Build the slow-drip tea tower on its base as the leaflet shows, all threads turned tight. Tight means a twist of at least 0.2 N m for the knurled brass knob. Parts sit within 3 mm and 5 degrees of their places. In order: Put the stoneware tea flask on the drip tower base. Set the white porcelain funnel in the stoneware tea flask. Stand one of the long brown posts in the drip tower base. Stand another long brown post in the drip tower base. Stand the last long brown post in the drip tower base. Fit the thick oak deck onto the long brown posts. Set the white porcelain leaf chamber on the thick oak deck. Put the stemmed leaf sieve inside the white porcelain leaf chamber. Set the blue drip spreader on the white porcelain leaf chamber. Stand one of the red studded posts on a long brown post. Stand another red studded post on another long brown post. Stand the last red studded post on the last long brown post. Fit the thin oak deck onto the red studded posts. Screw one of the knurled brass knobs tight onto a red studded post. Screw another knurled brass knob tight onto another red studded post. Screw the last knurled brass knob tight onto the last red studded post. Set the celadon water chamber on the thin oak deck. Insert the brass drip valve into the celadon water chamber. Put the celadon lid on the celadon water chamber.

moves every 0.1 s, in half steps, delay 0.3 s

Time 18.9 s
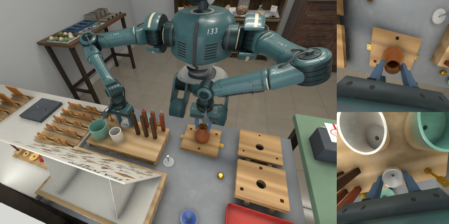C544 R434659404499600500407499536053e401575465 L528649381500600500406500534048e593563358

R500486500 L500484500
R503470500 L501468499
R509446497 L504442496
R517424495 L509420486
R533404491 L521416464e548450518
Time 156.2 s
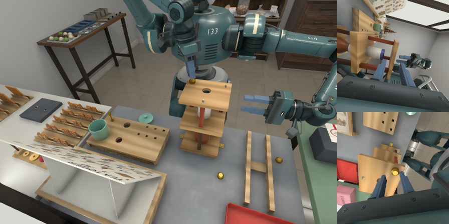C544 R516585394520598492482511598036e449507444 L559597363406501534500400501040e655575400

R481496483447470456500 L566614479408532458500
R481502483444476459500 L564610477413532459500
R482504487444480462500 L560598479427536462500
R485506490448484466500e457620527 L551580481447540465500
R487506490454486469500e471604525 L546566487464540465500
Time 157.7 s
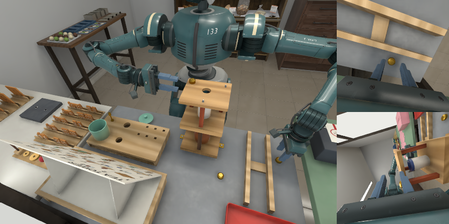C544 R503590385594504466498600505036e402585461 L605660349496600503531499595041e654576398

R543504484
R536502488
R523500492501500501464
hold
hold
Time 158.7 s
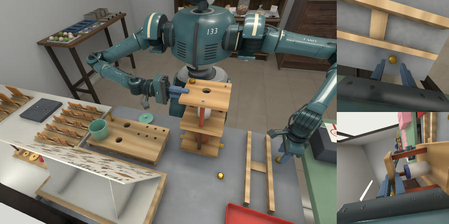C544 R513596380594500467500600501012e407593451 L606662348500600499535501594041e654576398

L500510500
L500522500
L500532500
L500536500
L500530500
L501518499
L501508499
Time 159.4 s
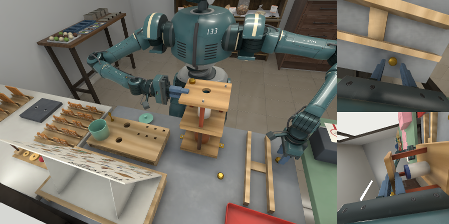C544 R513596380594500467501600501012e407594451 L606666348499600499535501594041e653577396

L500502500
hold
L500500500500500500473
L500500500
hold
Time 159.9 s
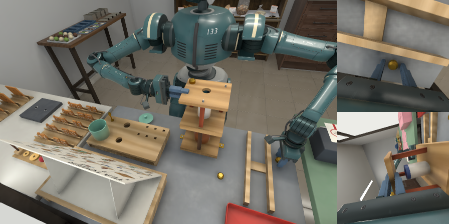C544 R513596380594500467501600501012e407594451 L606670348500600499535501594041e652578395

hold
hold
hold
hold
hold
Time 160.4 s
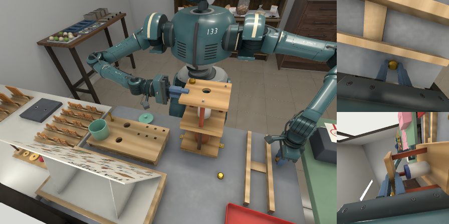C544 R513596380594500467501600501012e407594451 L606670348500600499535501594025e652578395

L500486500
L497466500500498500500
L486440503500486500500
L473420506500472500500
L452408510500450500500
L435404516501430499500
Re500500500 L426402515501420499500e484484471
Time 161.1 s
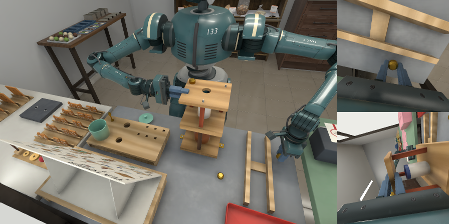C544 R513596380594500467501600501012e407594451 L604661348500600499528501596025e653576397

L425400517501418501500e477482464
L425400517501418501500e473478463
L423402518500418500500e467476454
L423402515500418500500e454472447
L425402517500418500500e449464447
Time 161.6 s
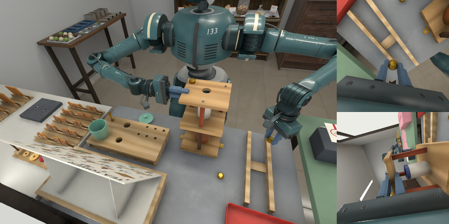C544 R513596380594500467501600501012e407594451 L586635352500600499463501593025e651573393

L425402517501418501500e446458449
L425402517501418501500e437450452
L429406515501422499500e433446456
L433414514500426500500e437446466
L440432513500436500500
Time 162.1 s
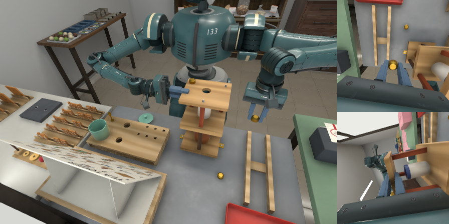C544 R513596380594500467501600501012e407594451 L566608357500600499410500543025e639564379

L447452512501442501500
L437468513500430500500
L422476517500414500500
L409480521500404500500
L409482521500402500500e417450491
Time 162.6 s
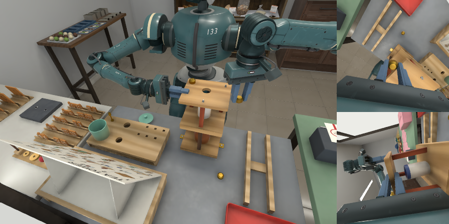C544 R513596380594500467501600501012e407594451 L549590360500600499402500483025e623551370

L423484515500416500500
L442488511499438501500
L466492508499460501500
L482494504500476500500
L490498501501488501500
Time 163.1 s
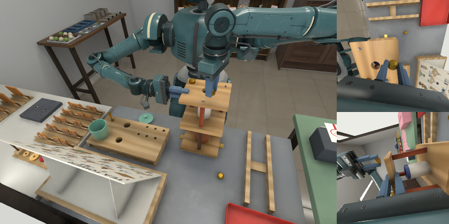C544 R513596380594500467501600501012e407594451 L527585365501600500444500417025e603540367

L494500500501494501500
L499500501
hold
hold
hold
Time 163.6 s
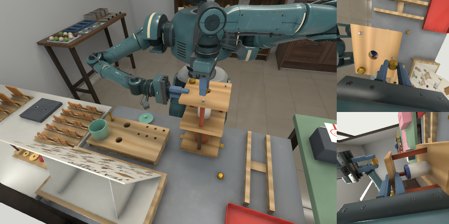C544 R513596380594500467501600501012e407594451 L523584366500600500459500409025e598537367

L501502499500492500500
L501504499499484499500
L500506500500482500500
L500510500500484500500
L501522499500490500500
L500530500
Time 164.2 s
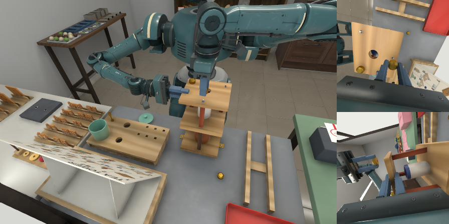C544 R513596380594500467501600501012e407594451 L523584366500600500464500407025e598537367

L500532500
L500528500
L500522500
L499516499
L500508500
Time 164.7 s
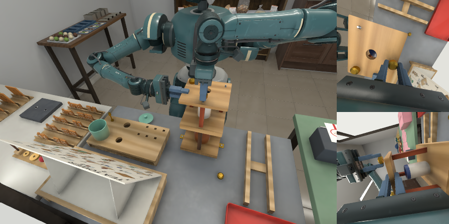C544 R513596380594500467501600501012e407594451 L523590366500600500471500404025e598539366

hold
hold
L500504500500548500500
L500504500500598500500
L500504500500622500500
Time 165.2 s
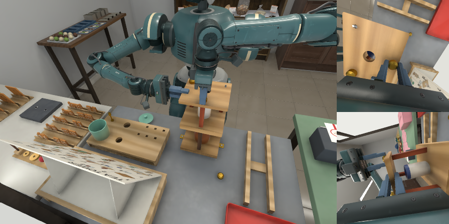C544 R513596380594500467501600501012e407594451 L523593366500600500471500404025e598540366

L500504500500624500500e497522491
L500504500500624500500
L500504500500624500500
L500504500500624500500
L500504500500624500500
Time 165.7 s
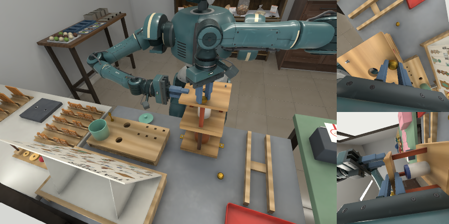C544 R513596380594500467501600501012e407594451 L523593366500600499407500463025e598545364

L500504500500624500500e497518494
L500504500500624500500
L500504500500624500500
L500504500500624500500
L500504500500624500500
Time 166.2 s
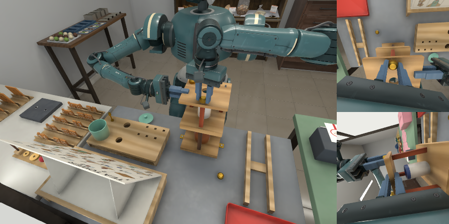C544 R513596380594500467501600501012e407594451 L523593366500600499426501567025e597550362

L500504500500624500500e499518496
L500504500500624500500e501506499
L500504500500624500500e504496502
L500504500500624500500
L500504500500624500500e497512497
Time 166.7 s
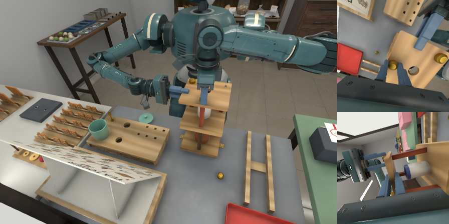C544 R513596380594500467501600501012e407594451 L523593366499600499528501596025e597556360

L500504500500624500500e501494501
L500504500500624500500
L500504500500624500500e496506498
L500504500501624499500e500498500
L500504500500624500500e499494501
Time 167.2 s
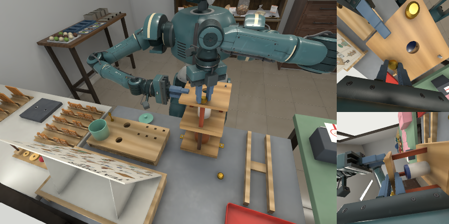C544 R513596380594500467501600501012e407594451 L523593366499600499599501516025e597555360

L500504500500624500500
L500504500500624500500
L500504500500616500500e493518496
L500504500500574500500
L500504500500530500500
